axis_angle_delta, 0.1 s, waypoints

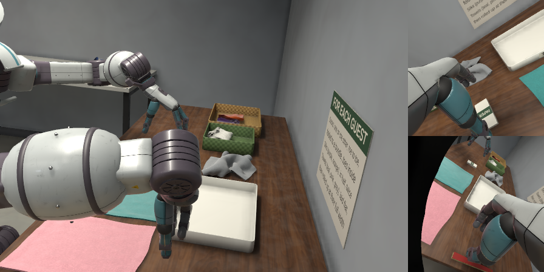R 894 -334 937, -1 0 -100, 1 100 0, 49, tips 21 23 153, 30 93 154, 6 93 155. L 705 305 940, 0 0 -100, -99 -12 0, 116, tips 21 10 153, 30 -126 155, 6 -126 155. Base. Camera 1030 -991 1402, -13 93 -33, 98 16 9

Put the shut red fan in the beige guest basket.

right position: 0.0 0.1 0.1; gripper: 4.8; thumb: 0.0 0.1 0.0; index: 0.0 0.0 0.0; middle: 0.0 0.0 0.0
left position: 0.1 0.1 -0.1; rotation: 0.15 0.42 -0.90 0.7; gripper: 11.5; thumb: 0.0 0.0 0.0; index: 0.0 0.1 0.0; middle: 0.0 0.0 0.0
base: -0.1 -1.4 0.0
